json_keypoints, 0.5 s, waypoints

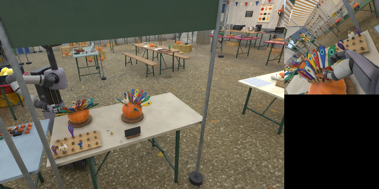R 283 -361 228, 80 59 -8, 54 -78 -30, 28, tips 12 19 104, 20 59 105, 5 59 105, -9 34 54. Base. Camera 1239 -1516 936, -16 89 -43, 99 15 -5
{"arm": {"points": [187.0, -431.9, 237.7, 270.5, -342.5, 235.1, 296.4, -379.9, 220.7], "thumb": [12.4, 19.1, 104.3], "index": [20.1, 59.4, 105.1], "middle": [4.8, 59.5, 104.9], "ring": [-8.7, 34.3, 53.8]}, "base": [0.0, 0.0, 0.000]}

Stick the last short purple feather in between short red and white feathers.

{"arm": {"points": [172.2, -453.7, 294.7, 255.5, -364.0, 292.3, 281.8, -401.8, 277.7], "thumb": [12.5, 18.6, 104.0], "index": [19.8, 60.3, 105.1], "middle": [4.4, 59.4, 104.8], "ring": [-8.7, 34.0, 55.1]}, "base": [-0.4, 0.2, 0.000]}
